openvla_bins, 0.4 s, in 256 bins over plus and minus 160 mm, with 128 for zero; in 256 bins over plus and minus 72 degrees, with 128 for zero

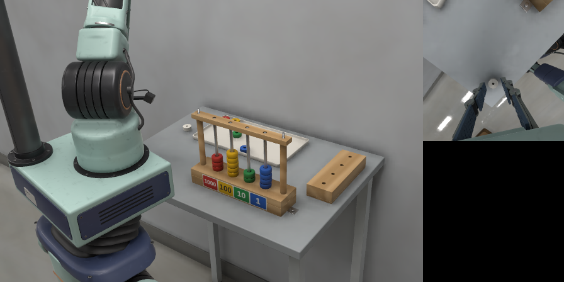R -236 34 1488, 7 87 48, 30 44 -84, 42. Base. Camera 781, -7 -87 -49

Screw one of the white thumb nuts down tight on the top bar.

128 137 133 128 128 128 78 128 128 128
